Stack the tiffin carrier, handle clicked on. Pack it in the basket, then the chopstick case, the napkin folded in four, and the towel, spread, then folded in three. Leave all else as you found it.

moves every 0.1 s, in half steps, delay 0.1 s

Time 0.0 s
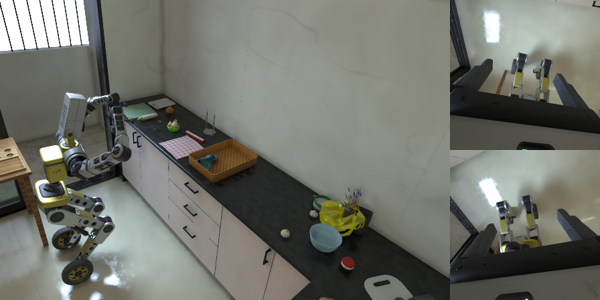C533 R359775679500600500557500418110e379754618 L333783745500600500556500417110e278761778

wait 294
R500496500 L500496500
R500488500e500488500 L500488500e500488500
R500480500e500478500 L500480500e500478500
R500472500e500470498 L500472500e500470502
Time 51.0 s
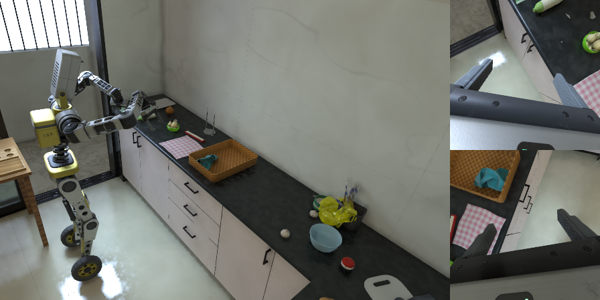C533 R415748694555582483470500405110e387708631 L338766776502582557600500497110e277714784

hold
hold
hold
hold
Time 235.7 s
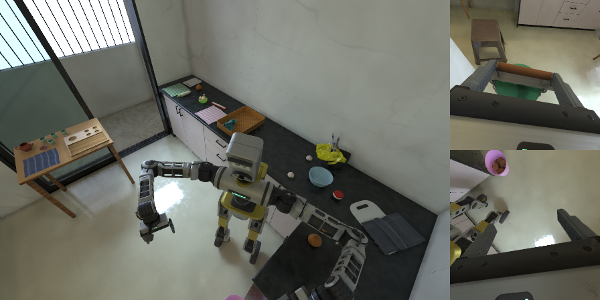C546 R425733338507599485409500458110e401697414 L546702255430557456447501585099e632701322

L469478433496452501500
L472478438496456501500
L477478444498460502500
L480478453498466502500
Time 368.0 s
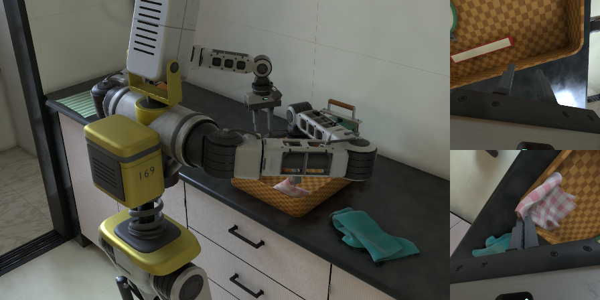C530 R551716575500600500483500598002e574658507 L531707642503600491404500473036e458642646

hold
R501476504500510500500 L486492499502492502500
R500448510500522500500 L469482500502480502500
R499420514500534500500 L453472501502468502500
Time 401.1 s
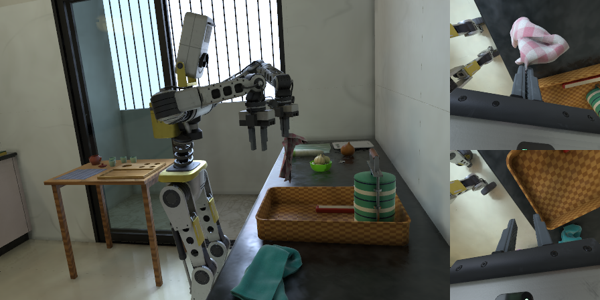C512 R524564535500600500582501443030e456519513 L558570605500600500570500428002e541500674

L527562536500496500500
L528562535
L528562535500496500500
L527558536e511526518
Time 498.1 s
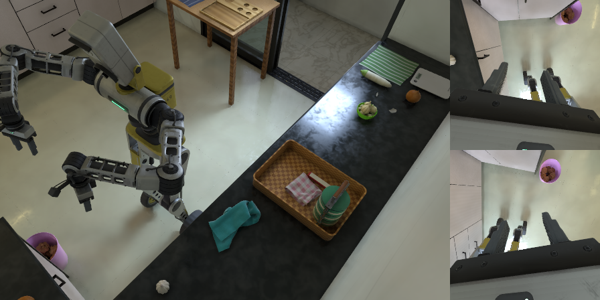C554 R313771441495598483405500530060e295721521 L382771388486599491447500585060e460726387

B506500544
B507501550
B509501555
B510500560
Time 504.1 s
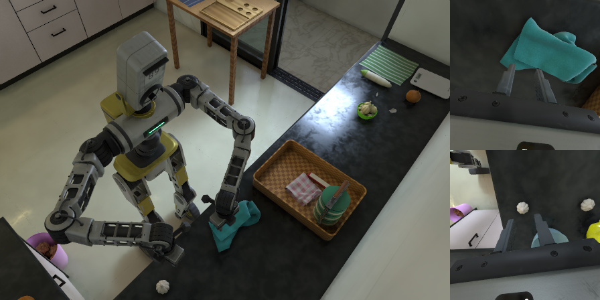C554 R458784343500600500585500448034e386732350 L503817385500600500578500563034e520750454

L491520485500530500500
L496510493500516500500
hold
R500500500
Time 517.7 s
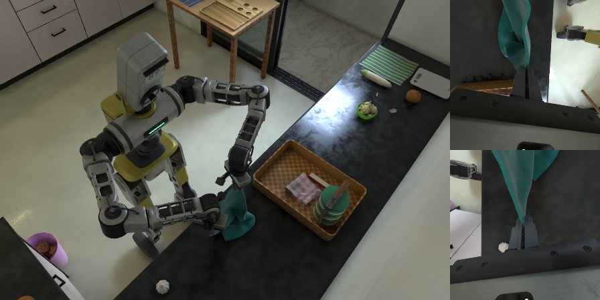C554 R492796374502600500596498474003e421735356 L515783413500600500450500586003e535732482

R490412500501526502500e492452506 L508438500500482500500
R489412502500524500500e492452508 L508436500500482500500
R489412502500522502500 L506436499500484500500
R492412500500522502500 L507434498500486500500
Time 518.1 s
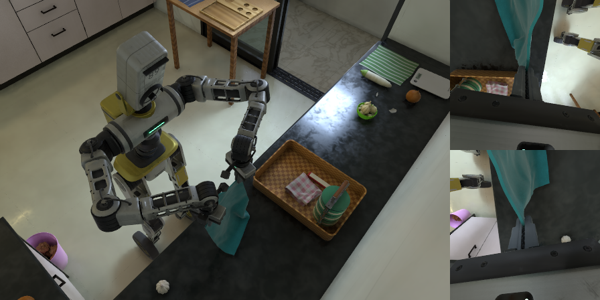C554 R489774374500600500589500454003e418722358 L517767413500600500436500577003e533723482

R494412501500522500500 L509432498500486500500
R491412502500520500500 L508432500500484500500e484462496
R491414502500520500500 L508434500500486500500e480452499
R494428501500518500500 L508444500500488500500e480454499
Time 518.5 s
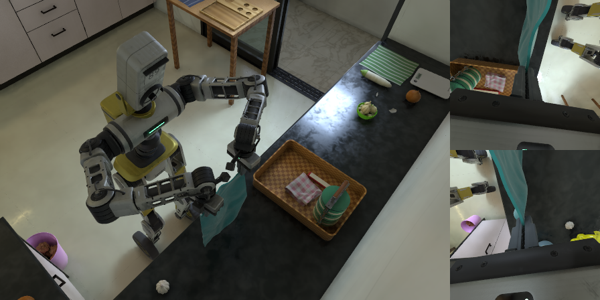C554 R487757374500600500582500442003e418716360 L518754412500600500429500571003e531718481

R496446501500514500500 L506458499500490500500e484468498
R498472500 L504478499
hold
hold
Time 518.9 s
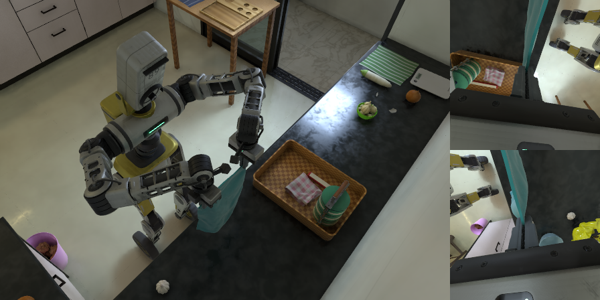C554 R486745374500600500575500434003e418711363 L520745412500600500425500566003e528711481

L500500500
hold
hold
hold
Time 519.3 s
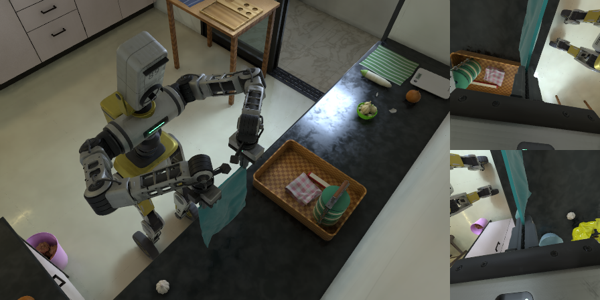C554 R486745374500600500576500435003e418711363 L520745412500600500425500566003e528711481

hold
hold
hold
hold
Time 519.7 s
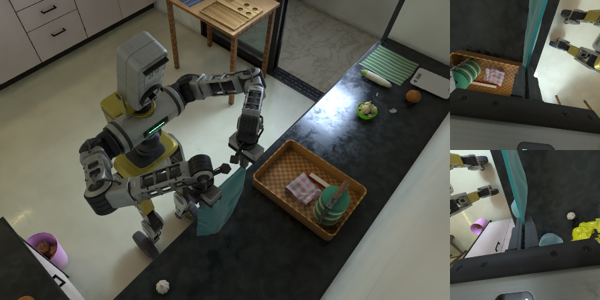C554 R486745374500600500576500435003e418711363 L520745412500600500425500566003e528711481

hold
hold
hold
hold
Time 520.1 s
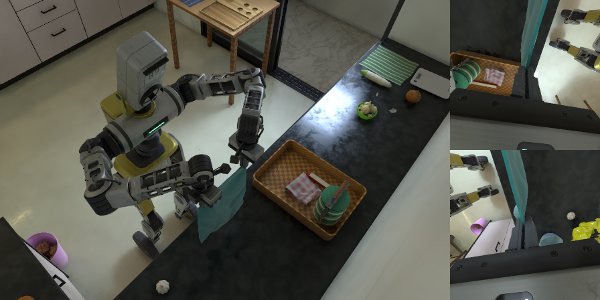C554 R486745374500600500576500435003e418711363 L520745412500600500425500566003e528711481

hold
hold
hold
hold
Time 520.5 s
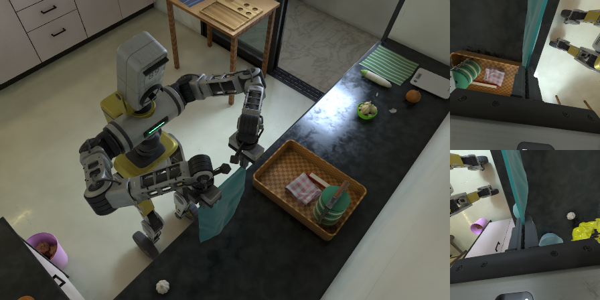C554 R486745374500600500576500435003e418711363 L520745412500600500425500566003e528711481

hold
hold
hold
hold
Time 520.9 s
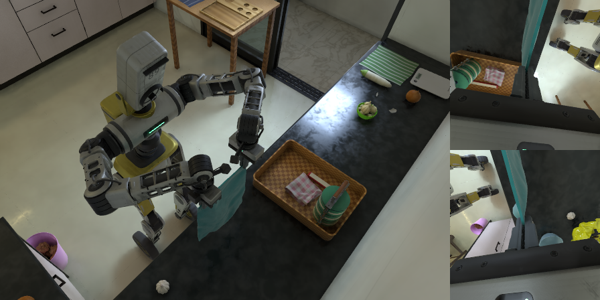C554 R486745374500600500576500435003e418711363 L520745412500600500425500566003e528711481

hold
hold
hold
hold
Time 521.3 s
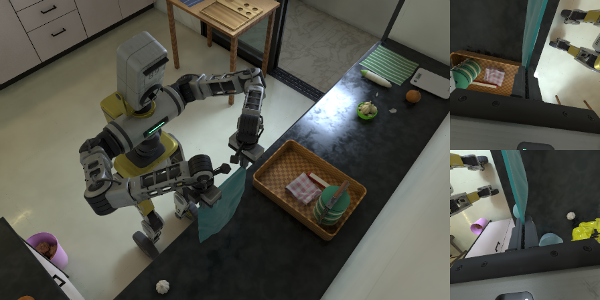C554 R486745374500600500576500435003e418711363 L520745412500600500425500566003e528711481

hold
hold
hold
hold
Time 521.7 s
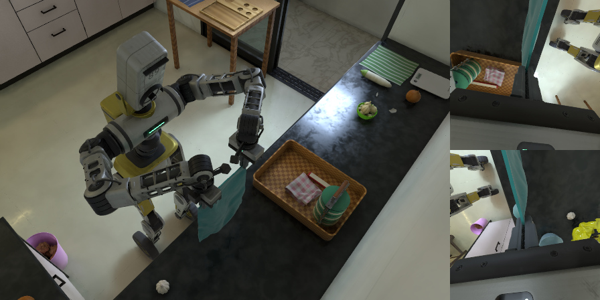C554 R486745374500600500576500435003e418711363 L520745412500600500425500566003e528711481

hold
hold
hold
hold
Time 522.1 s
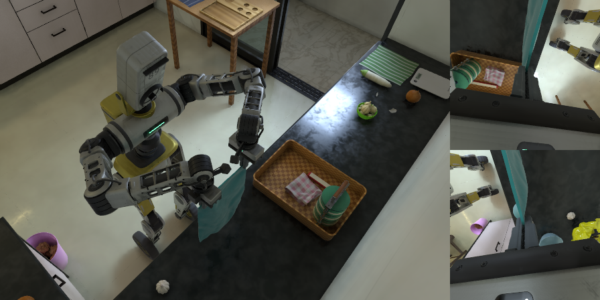C554 R486745374500600500576500435003e418711363 L520745412500600500425500566003e528711481

hold
hold
hold
hold
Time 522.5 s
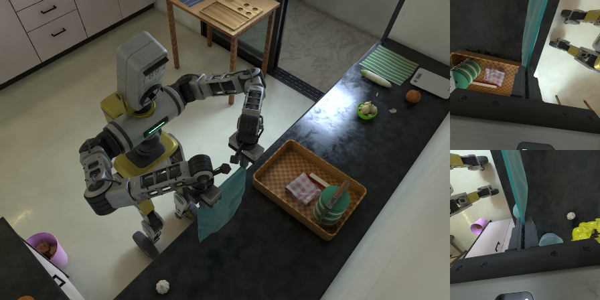C554 R486745374500600500576500435003e418711363 L520745412500600500425500566003e528711481

hold
hold
R519502482497502497500 L523502483497498495500
R542504463494502492500 L545504466494498492500
R562508447491502487500e530502513 L565508452490500489500
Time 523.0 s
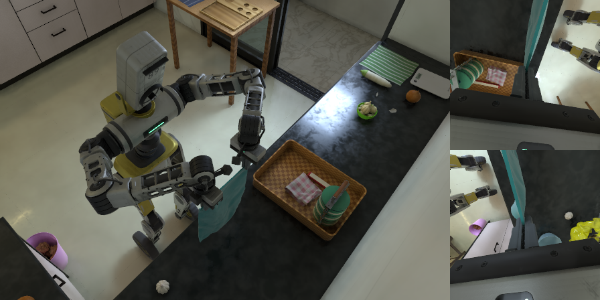C554 R489745372502600498575498434003e419711364 L523745410502600498425502566003e527711480

R573510438487502485500e535502519 L578510443489500487500
R576510432484500482500 L583510440487500485500
R576512432482500481500 L583512440486498482500
R571514435480502479500 L578514443484498480500
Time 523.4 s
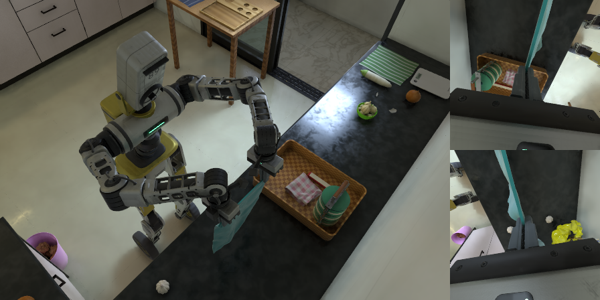C554 R505747358513599490574484435003e427712367 L539747398510599490426514565003e525714472

R564516440479502478500 L571516445483500477500
R559518442479500476500 L566520448480500474500e497512487
R559522444478500474500e509516498 L564522450478500472500e503512497
R559524444476500473500e503516495 L564524450476500471500e506518499
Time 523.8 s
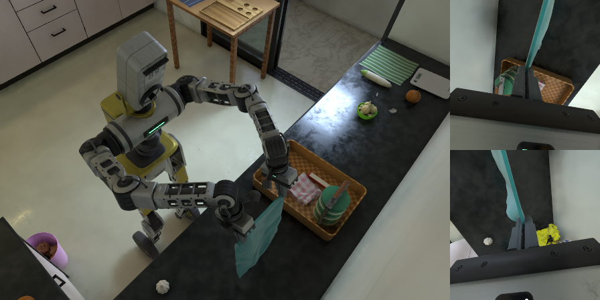C554 R520752345530592474569460439003e434718370 L555752384528593476430537561003e523718466

R552528449478502474500 L558530455478500474500
R528542472489502487500 L532544477490500489500
R497556497503500505500 L501556502503498505500
R475560517513500515500 L482560522511498513500
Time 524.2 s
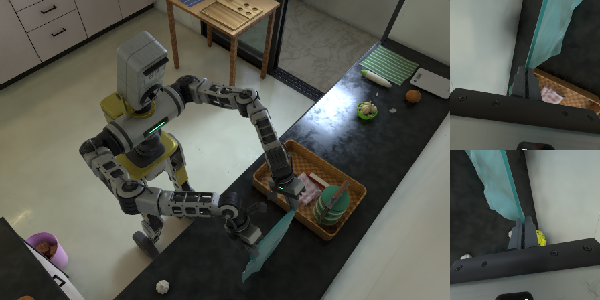C554 R527759339538586466564449443003e435722369 L562759378536588468434548558003e524722465

R465560526516500518500 L470560532516500518500
R459562533516500518500 L464562538518500519500
R455566534518500519500e484518482 L459566539516498518500
R452568538518500519500e483516484 L455572542516498518500e518518521
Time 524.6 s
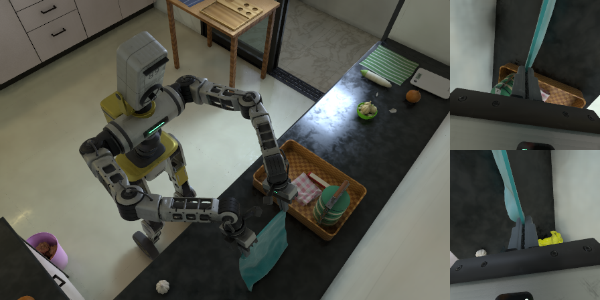C554 R520773345527593476570464438003e434726366 L555772384525594478429534562003e527727467

R449572541518502521500 L454572546516500518500
R446574542516502520500 L451574548516500518500
R448572543516500520500 L452574546516500518500
R448572543516500518500 L452572546517500516500
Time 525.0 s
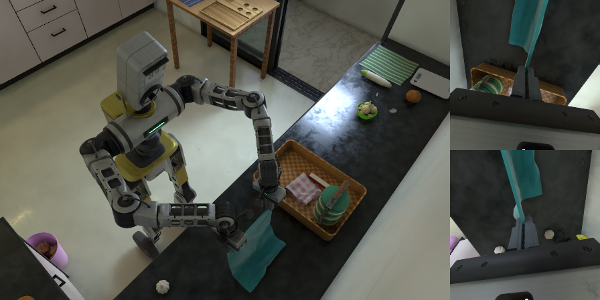C554 R510788354514598487573481435003e430731363 L545788393513598488426517565003e531732471

R448572543517500516500 L452572546515500514500
R449568541513500514500e481524485 L452570546513498514500e512524519
R449564541509500513500e481518487 L454566544510498511500e511522521
R451564541508502510500e479520487 L454564544506500508500e511522523
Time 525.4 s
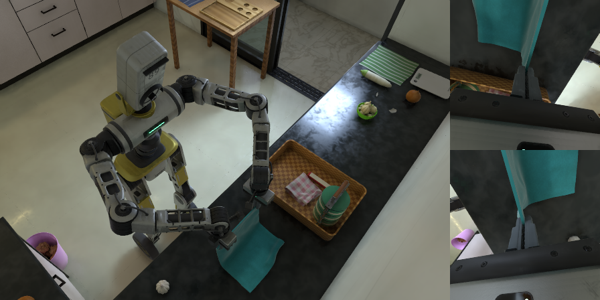C554 R500803363504600497575495434003e427737359 L535803402503600497425504565003e533738475

R453562540 L454564544505500505500
R452560538503500503500 L457562543503500503500
R452560538 L455562540
R454560538 L455560540
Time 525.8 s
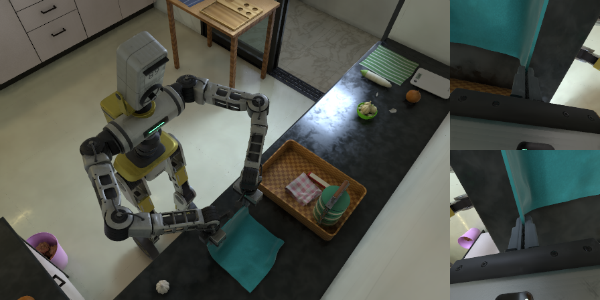C554 R490816372501600500575500434003e422742356 L525816411501600499425501566003e536743480

R454558538 L457558541
R458550535 L462552538
R464542530e493512496 L465542533e501514506
R467534527 L468536531
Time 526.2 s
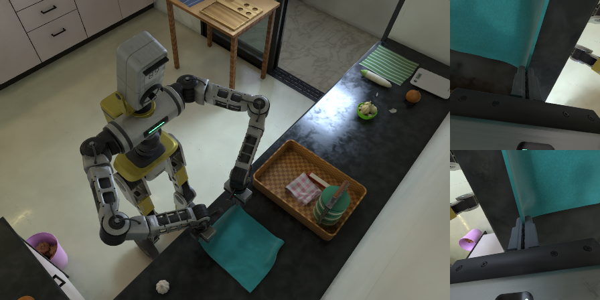C554 R482828379501600500575500433003e418747355 L516828419501600500425501566003e537749483

R467530527 L470530530
R467528527 L470528530
R469528525 L470528530
R469526525 L471528528
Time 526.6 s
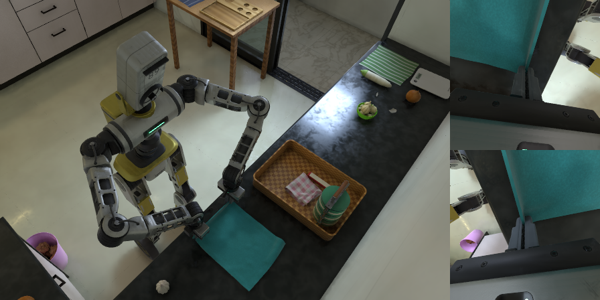C554 R475835385500600500575500434003e417749354 L510835424501600500425501566003e537751485

R471524524 L473524526
R482514514 L484514517
R493504504 L494504507
hold
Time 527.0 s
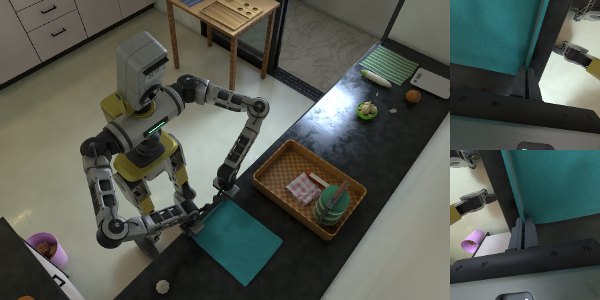C554 R471839389500600500575500433003e415752354 L506838428500600500425501566003e537754486

hold
R498500500500500502525 L500502502502500500525
hold
hold
hold
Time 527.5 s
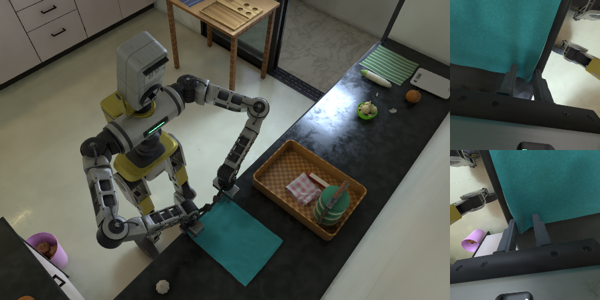C554 R470839389500600500575500433028e416752354 L506839429500600500425500566028e537754486

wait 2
R498500501 L498498501
R489500512500500498500 L488500507
R480498522 L481498512
R483484520 L484482508
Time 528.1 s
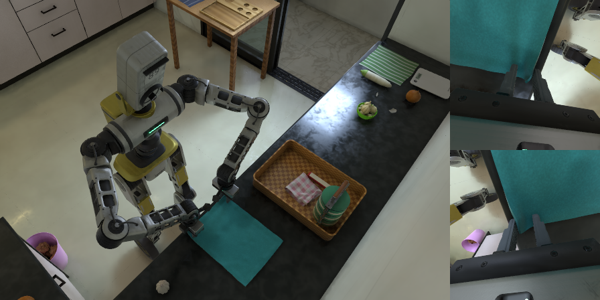C554 R469839390500600500575500433028e415752354 L505839429500600500425500566028e537754486

R491466510500502500500 L494462501e504472501
R500452500e491468494 L502450500
R506446493e495466497 L506446501
R514446487e495468497 L511450497
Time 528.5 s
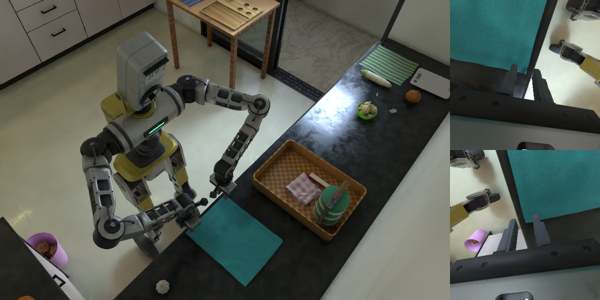C554 R467832392501600500574500433028e413749353 L503832430500600500425500566028e538750487

R516456483e498474500 L515460489e501486504
R513474489 L513478491e501490502
Le500496502
hold
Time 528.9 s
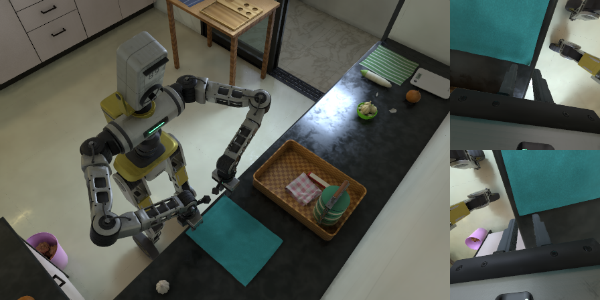C554 R470823390500600500574500433028e413743353 L505823429500600500425500566028e538745488

hold
hold
hold
R495502495500500500504 L504502501500502500504
R492504492 L508504502
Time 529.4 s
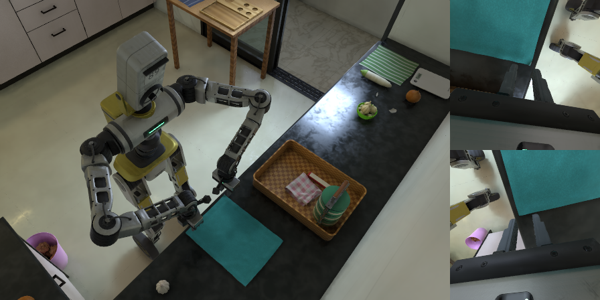C554 R470823390500600500574500433029e413743353 L505823429500600500425500566029e538745489

R493504494 L506502501500502502500
hold
hold
hold
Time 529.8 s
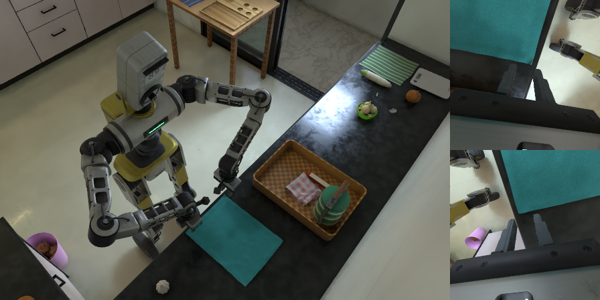C554 R469823389500600500574500433032e411743352 L506824429499600500426499567032e538746490

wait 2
R500522500 L500524502
R500546500 L500546502499500498500
R500552500 L500552502
R500544500 L502546500
